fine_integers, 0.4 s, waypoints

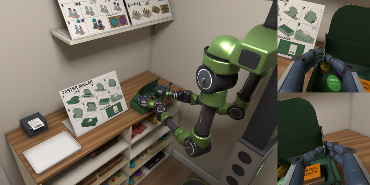R 649 -80 974, 99 -1 -14, -2 -99 -11, 0, tips 0 -6 141, 12 9 145, -12 11 145. L 626 118 974, 96 22 -15, 24 -97 11, 0, tips 0 6 141, 12 -9 145, -12 -10 145. Base. Camera -274 940 1845, 62 -55 -56, -63 -77 6
64913,-7969,97411,-23210,1373,-20074,0,0,-572,14115,1151,922,14489,-1151,1075,14468,62589,11789,97368,-22912,-3828,-20011,0,0,616,14146,1151,-904,14470,-1152,-995,14491,0,0,0

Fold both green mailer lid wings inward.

64555,-8131,96177,-22053,1462,-21103,0,0,27,13915,1152,183,14224,-1152,355,14242,62118,11904,96125,-21865,-3921,-21197,0,0,-25,13883,1152,-106,14178,-1151,-245,14183,15,-53,-1
